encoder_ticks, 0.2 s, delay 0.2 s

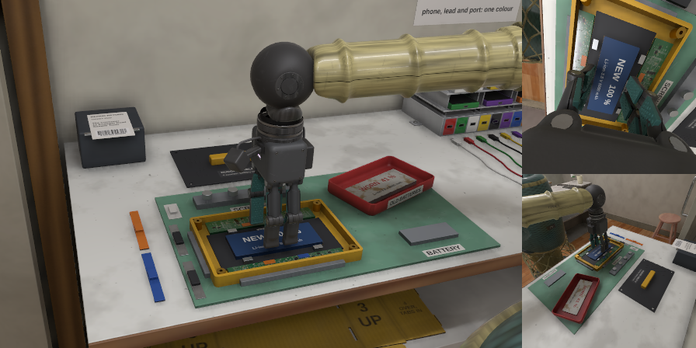R joints 111 30 82 112 -72 -86 -11, 630 12 47, 0 0 -100, 100 0 0, 54. Torso joints 393. Camera -31 285 513, 82 -31 -47, -33 -94 5
3310,2393,2976,3320,1225,1075,1925,54,393

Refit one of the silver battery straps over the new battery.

3322,2294,2996,3292,1250,1082,1994,44,393
